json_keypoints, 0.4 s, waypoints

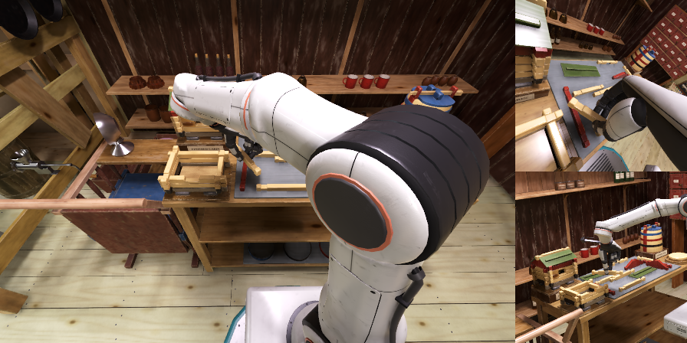R 544 195 141, 0 1 -100, 57 -82 0, 13, tips 22 50 176, 34 84 178, 9 84 178, -15 60 80, -31 59 72. Base. Camera 20 157 634, 67 -1 -74, -1 -100 0
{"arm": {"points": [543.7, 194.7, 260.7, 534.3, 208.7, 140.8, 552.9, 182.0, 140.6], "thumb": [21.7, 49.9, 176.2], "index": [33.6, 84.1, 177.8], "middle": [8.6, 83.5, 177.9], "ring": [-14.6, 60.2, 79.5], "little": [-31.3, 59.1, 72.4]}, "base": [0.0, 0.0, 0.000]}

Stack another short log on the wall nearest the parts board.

{"arm": {"points": [544.5, 243.5, 267.4, 541.9, 253.6, 147.5, 545.3, 233.9, 147.4], "thumb": [23.6, 67.6, 170.6], "index": [31.9, 75.5, 174.9], "middle": [8.2, 75.2, 174.2], "ring": [-14.9, 60.6, 79.1], "little": [-30.3, 58.8, 73.1]}, "base": [-0.1, 0.2, 0.000]}
